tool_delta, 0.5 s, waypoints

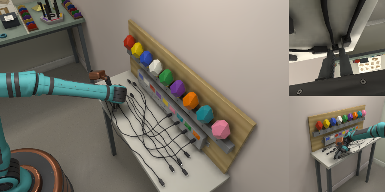R -222 918 901, -43 62 66, -84 0 -55, 12. Camera 1761, 0 72 69, 100 0 0

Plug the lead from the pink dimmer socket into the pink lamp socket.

R478498474501500502489
